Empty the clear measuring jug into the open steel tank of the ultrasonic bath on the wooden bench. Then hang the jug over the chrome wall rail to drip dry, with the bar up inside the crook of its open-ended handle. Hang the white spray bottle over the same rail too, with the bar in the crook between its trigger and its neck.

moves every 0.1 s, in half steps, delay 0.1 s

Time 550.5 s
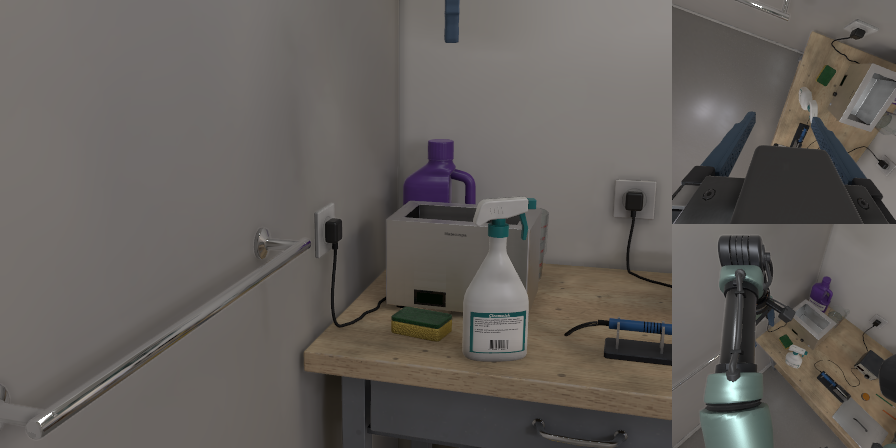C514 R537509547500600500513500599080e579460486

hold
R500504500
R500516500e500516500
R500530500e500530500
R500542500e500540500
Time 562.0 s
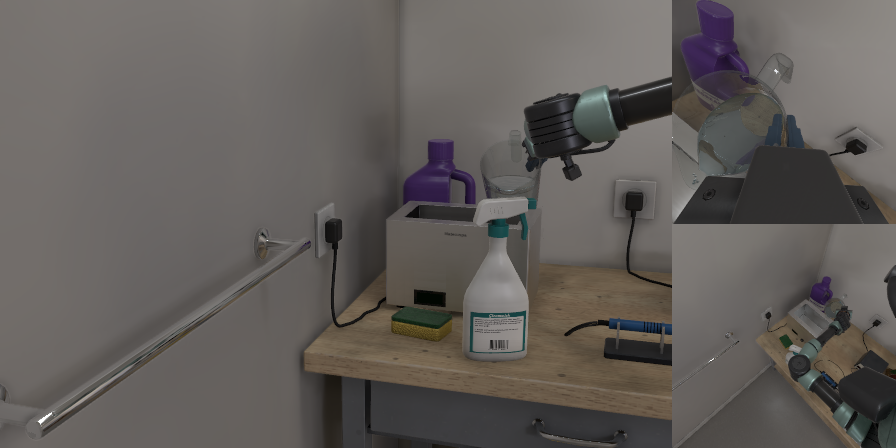C514 R598575670503550586595471514006e574538543

R499496494508498499500
R496496495508498499500
R496496495508500499500
R496496495508500499500
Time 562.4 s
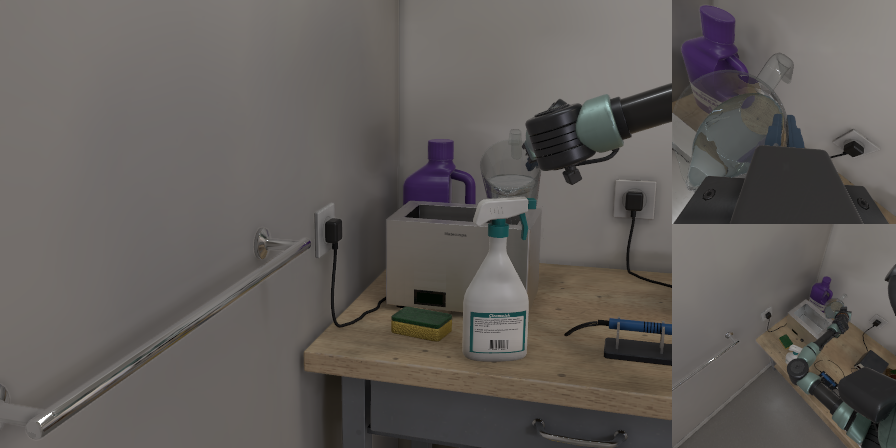C514 R598574670503545589594469512006e575542540

R496496495508498499500e503512490
R496496495508498499500
R498498496508498499500
R499498494507498498500
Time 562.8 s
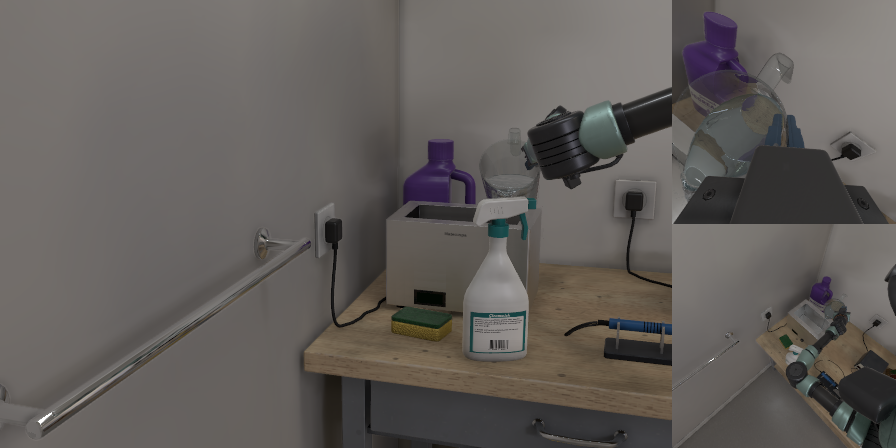C514 R597574669503540592594468511006e575545538

R496496495507498498500
R496496495507498498500
R496496495508498499500
R496498495508500499500
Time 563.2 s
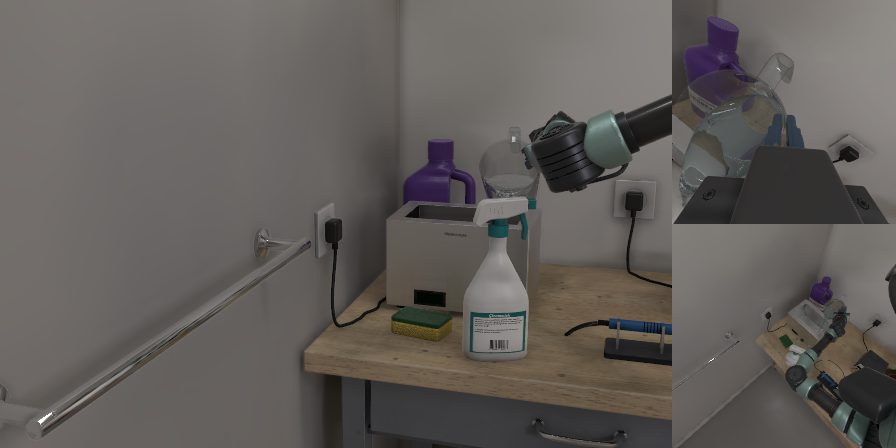C514 R597573669503536593593466510006e577549536

R496498495510500497500
R496498495510498497500
R496498495507498498500
R496498495507498498500
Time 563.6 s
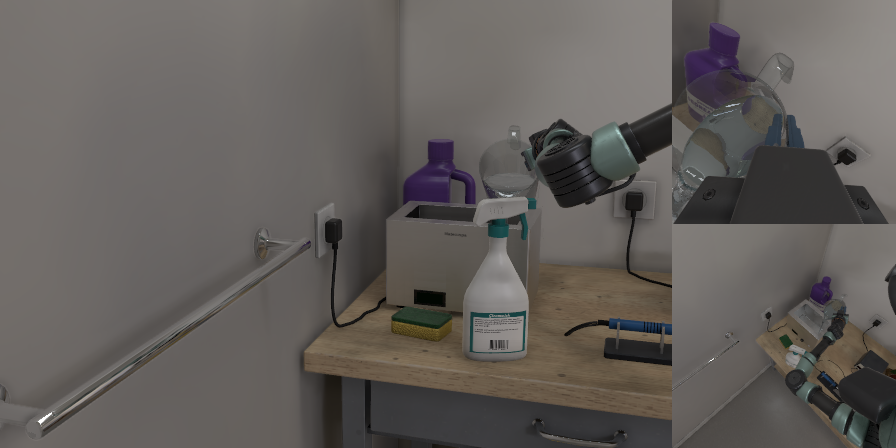C514 R597572668503530595593464508006e578553533

R495496494510498497500
R495496494510498497500
R495498494508498499500
R496498495508498499500
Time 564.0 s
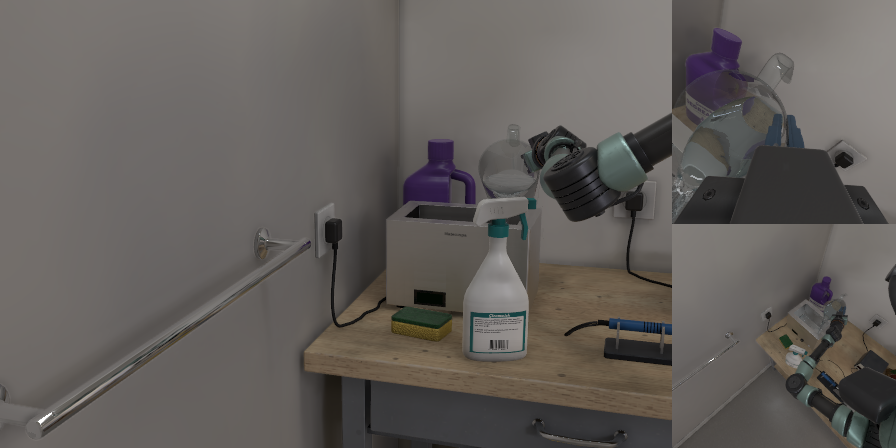C514 R596572667503524597592462507006e581558531

R495498494510498497500
R495498494510498497500
R495498494510498497500
R495498494510498497500
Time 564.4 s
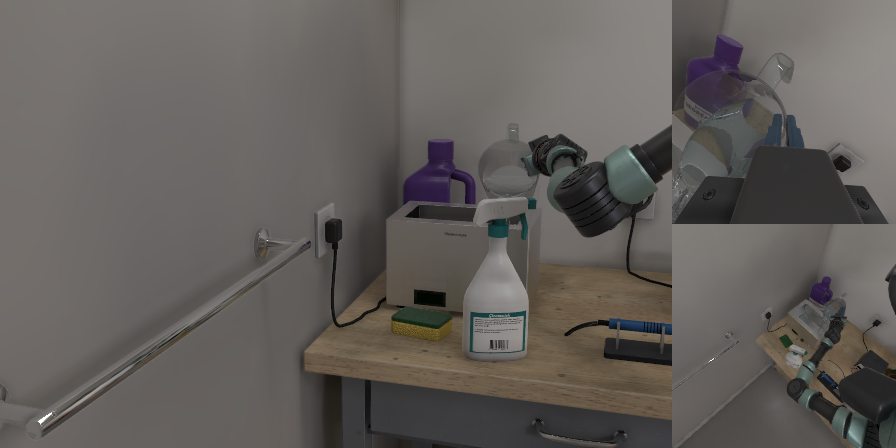C514 R595571666502518598591460505006e584563528

R494498491510498497500
R494498491510498497500
R493498492510498497500
R493498492510496497500
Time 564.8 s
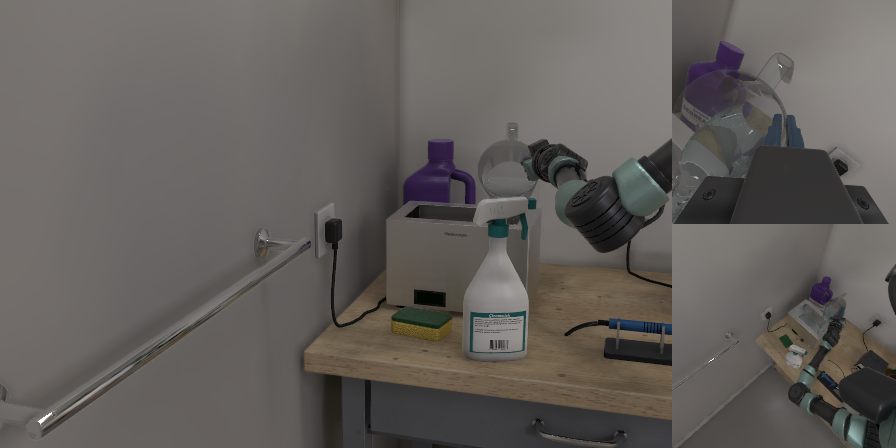C514 R595570664502510599590457503006e587567526

R494498491510496497500
R494498491510498497500
R495496489511498498500
R494496488511496498500
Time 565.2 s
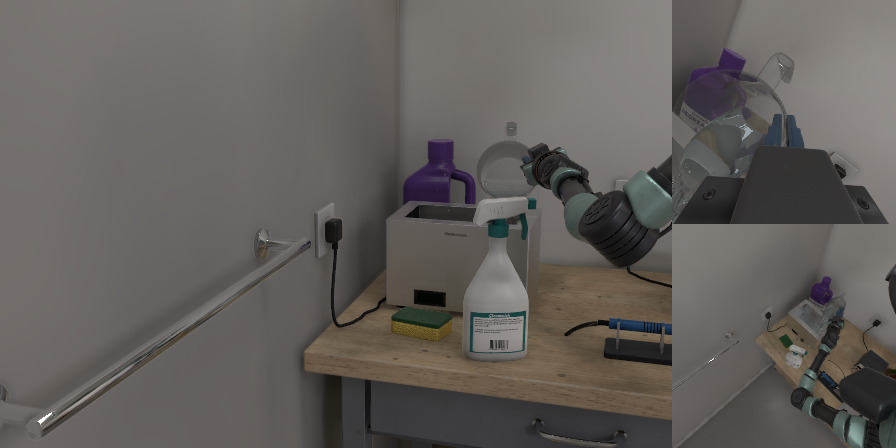C514 R594569662500502600590456501006e592572523

R495496489512496497500
R496498492510498497500
hold
hold
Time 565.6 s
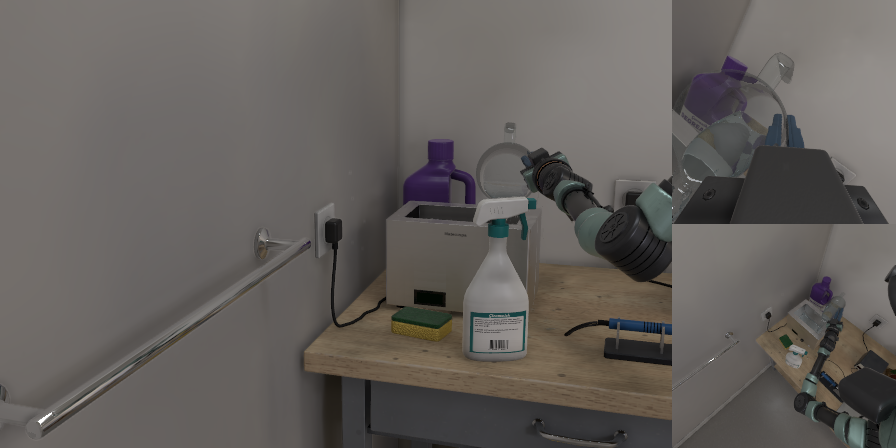C514 R593569660498496600589454499006e596575522

R500500500
hold
R500498497503498500500
R498498493508498499500
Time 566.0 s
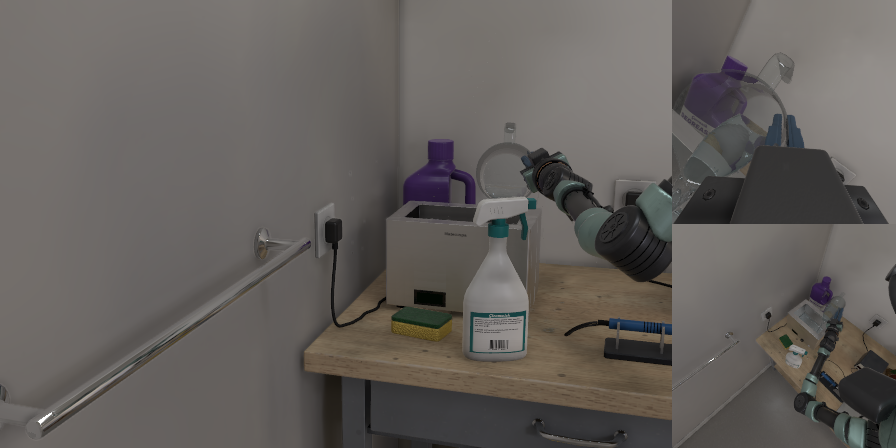C514 R593569660498495600589454500006e597576521

R495496489512498497500
R493496485515496496500
R493496482518496496500
R494496481521496498500
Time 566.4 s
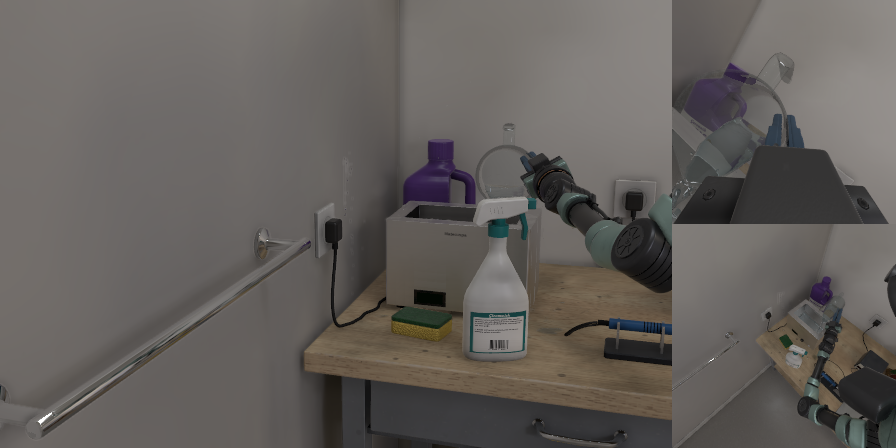C514 R592568657495484599588452496006e603580520

R494496481522494497500
R493496480524492495500
R493498480522494497500
R495498484518496496500
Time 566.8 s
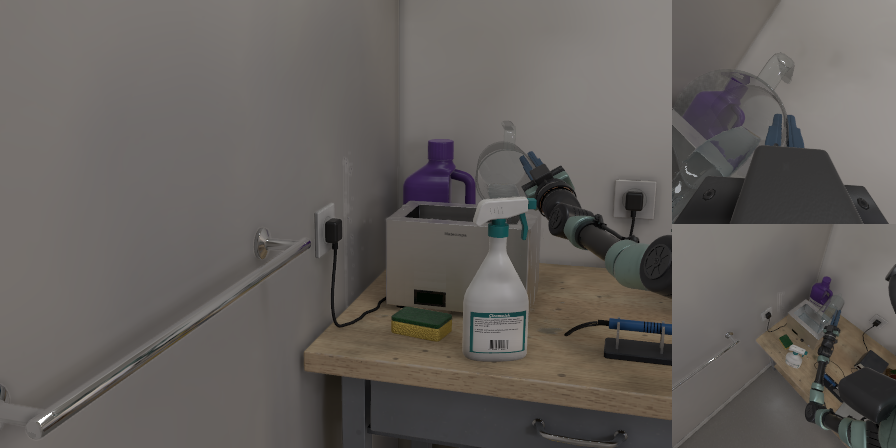C514 R590567653491467594587451492006e613585520

R495498489512496497500
hold
R501500498
hold
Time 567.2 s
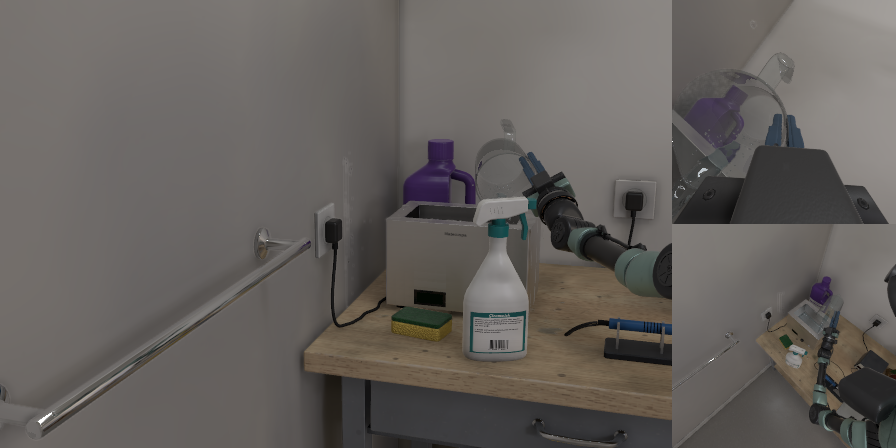C514 R590567651488462592586451491006e616586520

hold
hold
hold
hold
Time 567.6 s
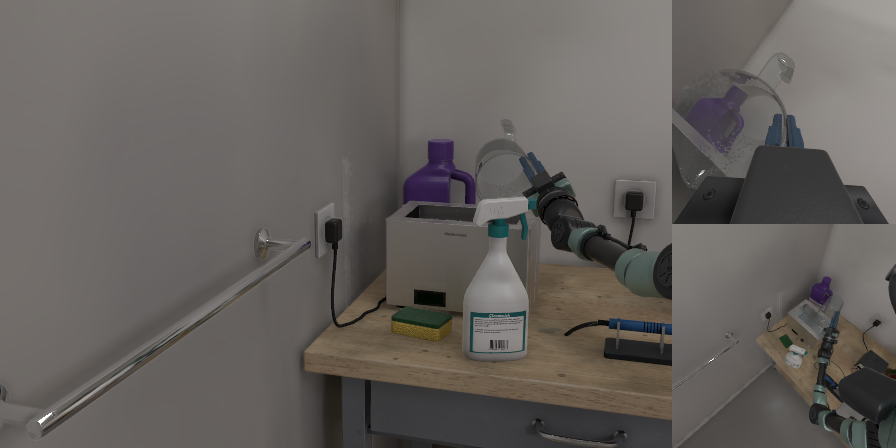C514 R590567651488462592586451491006e616586520

R500490510492500501500
R503480520480500503500
R504472525472500504500
R503470530468500504500
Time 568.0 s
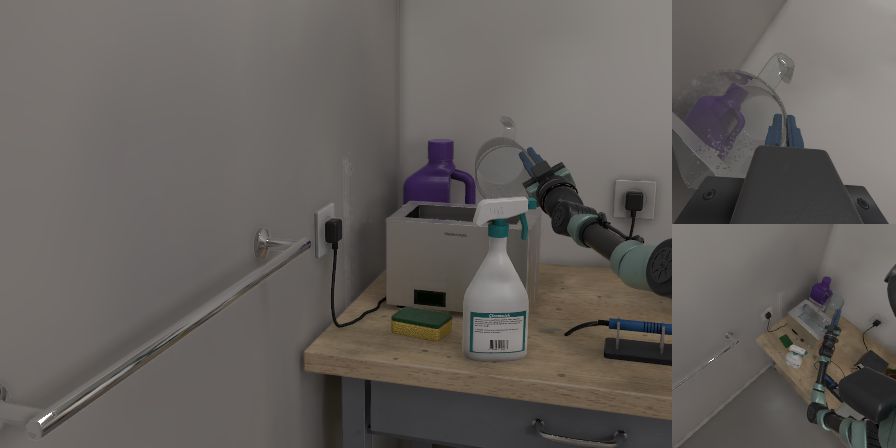C514 R590564655489475596587451497006e611584520

R503464530466500505500
R499458522469498505500
R475446497477496501500
R447438471487492498500
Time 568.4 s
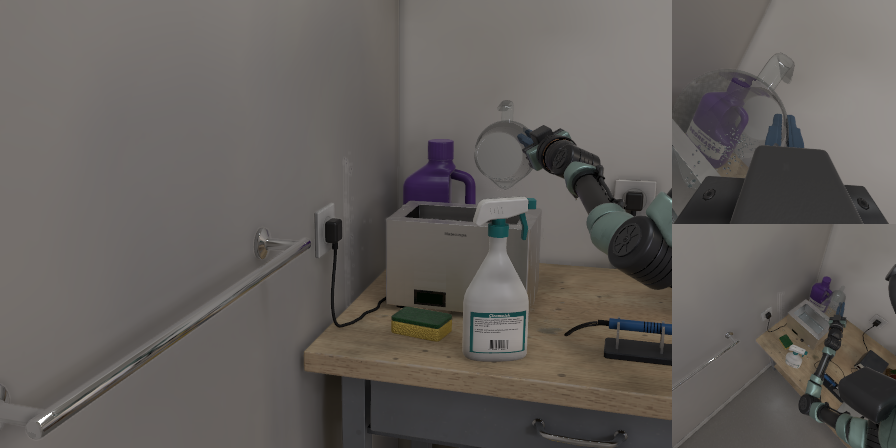C514 R588554659488498599588453510006e598577523

R426452448488490496500
R417474434488490496500e445450443
R419488425489490495500
R422496420489490495500
